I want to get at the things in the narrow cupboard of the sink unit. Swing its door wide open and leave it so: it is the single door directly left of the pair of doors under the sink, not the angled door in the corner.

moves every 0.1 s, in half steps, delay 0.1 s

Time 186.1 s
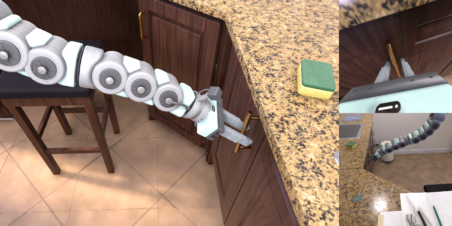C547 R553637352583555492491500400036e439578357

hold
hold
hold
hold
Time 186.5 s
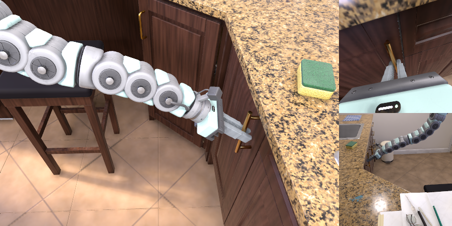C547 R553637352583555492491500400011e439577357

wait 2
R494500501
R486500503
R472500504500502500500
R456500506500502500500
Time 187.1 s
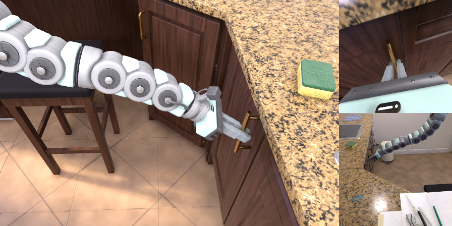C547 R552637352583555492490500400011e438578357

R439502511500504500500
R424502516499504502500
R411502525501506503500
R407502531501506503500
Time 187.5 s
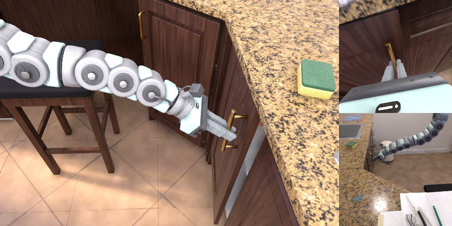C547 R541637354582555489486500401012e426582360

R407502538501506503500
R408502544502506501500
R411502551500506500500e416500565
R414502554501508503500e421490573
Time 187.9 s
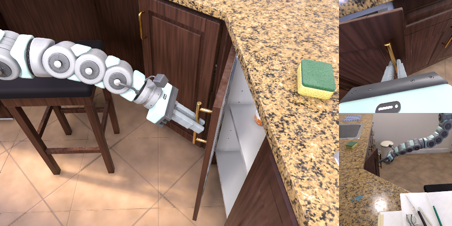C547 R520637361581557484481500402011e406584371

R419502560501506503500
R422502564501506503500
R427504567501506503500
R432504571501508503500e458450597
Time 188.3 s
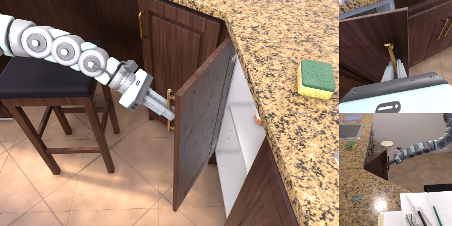C547 R502636373579557479474500403012e390579391

R438504577501506503500e461458570
R442506581501506503500e457478534
R446506586501506503500
R449504593501506503500
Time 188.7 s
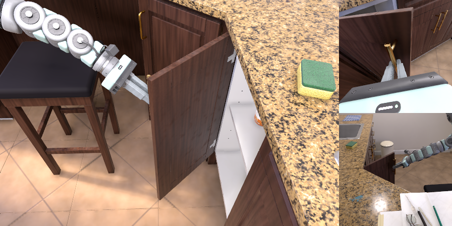C547 R489636386577558474468500405011e380571406

R456504595501506503500
R463504597501506503500
R468504600501504503500
R473504603502504504500
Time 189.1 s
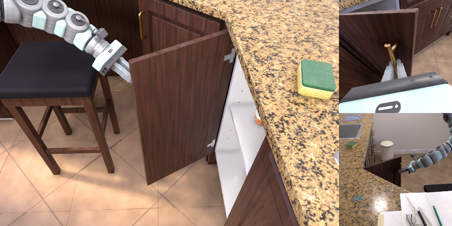C547 R477636407575558468461500408012e376570410

R482506604502504504500
R488506601502506504500
R495506591502506501500
R499506580502506501500
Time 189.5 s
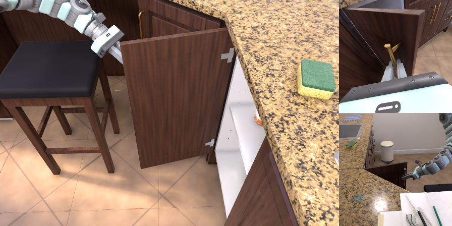C547 R471636429572560465456500410011e382568420

R503506563
R504506550502502504500
R505506534502502504500e552476526
R505504522
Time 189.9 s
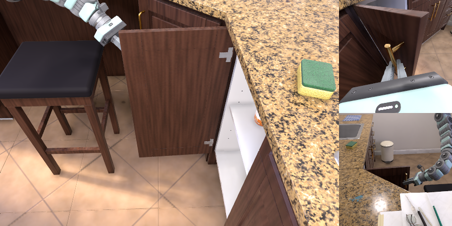C547 R471636443571560462453500412011e395564430

R505504510
hold
hold
hold
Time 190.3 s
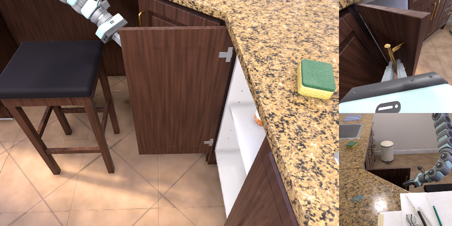C547 R471636446570560461452500412011e400561433

R503504499502500501516
hold
hold
hold
R499502502
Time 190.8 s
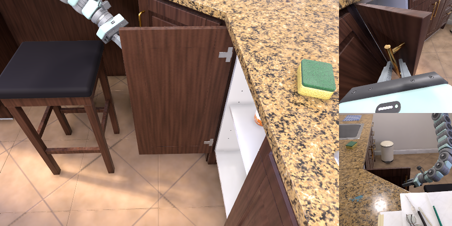C547 R472637446570560462452500412027e400562433

hold
R496498502
R485490505
R468478510500500500514
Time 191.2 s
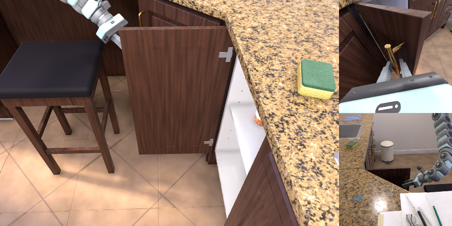C547 R471636446570561462452500412027e400562433

R442464513
R424454511500500500539
R411454503
R409458490498500499540
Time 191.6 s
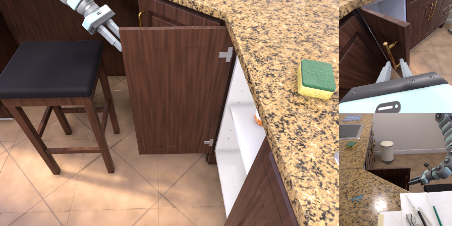C547 R458629449569562463452501412034e387559433

R417464486498500499540
R431472485497500498540e433492482
R454480490e459502486
R473490495e478506491
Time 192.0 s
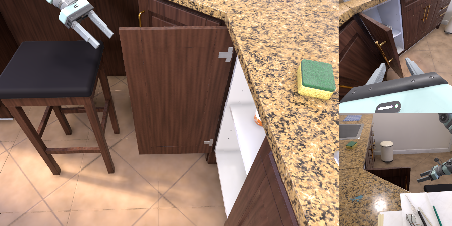C547 R442622446570561463453500412070e368555429

hold
hold
hold
hold
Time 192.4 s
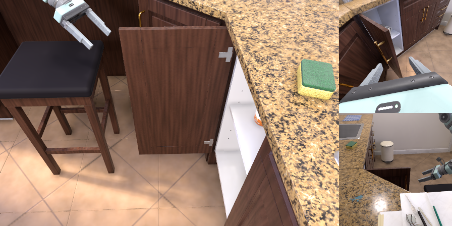C547 R440621445570561462453500412088e365556428

hold
hold
hold
hold
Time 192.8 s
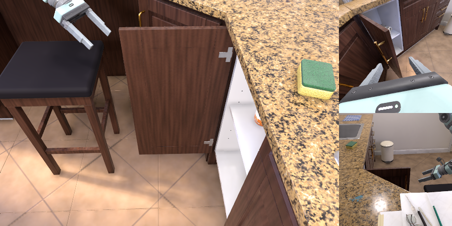C547 R440621445570561462452500412088e365556428

hold
hold
hold
hold
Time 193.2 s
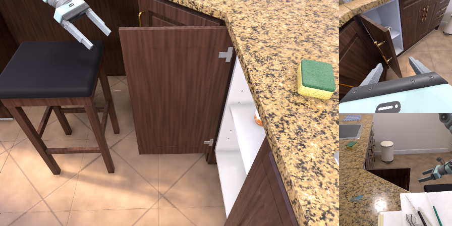C547 R440621445570561462452500412088e365556428

done
